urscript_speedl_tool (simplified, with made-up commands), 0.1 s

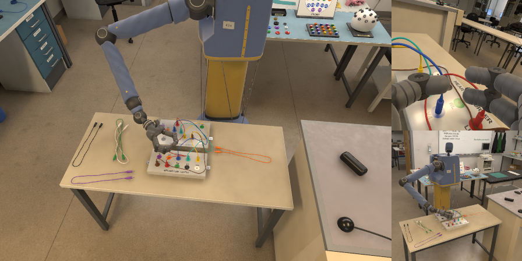R -126 1116 817, 72 19 -67, -65 -16 -74, 17, tips 0 -20 159, 15 19 160, -15 19 160. Base. Camera 1249, 0 77 64, 100 0 0

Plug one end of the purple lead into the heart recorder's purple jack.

speedl(in_tool([-0.019, 0.101, -0.053, 0.26, -0.49, -1.59]), a=5)
rq_move(227)
set_thumb([0.000, 0.000, 0.000])
set_index([0.000, 0.000, 0.000])
set_middle([0.000, 0.000, 0.000])
set_base([0.000, 0.000, 0.00])
